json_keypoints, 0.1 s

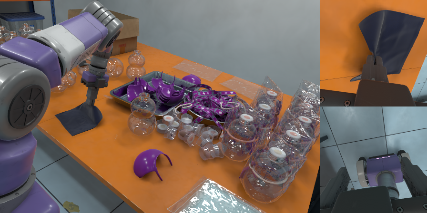R 492 31 934, 0 0 -100, 0 -100 0, 94. L -309 586 791, -4 -25 -97, -13 -96 26, 3. Camera 392 72 1290, -49 71 -50, 78 62 12
{"right": {"points": [492.1, 30.7, 1053.6, 492.2, 87.8, 933.6, 492.2, -26.2, 933.6]}, "left": {"points": [-304.4, 616.7, 906.9, -310.3, 575.6, 793.7, -307.4, 597.2, 788.0]}}

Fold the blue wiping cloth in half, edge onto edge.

{"left": {"points": [-304.6, 613.3, 907.5, -312.5, 559.6, 800.0, -310.0, 578.0, 792.5]}}
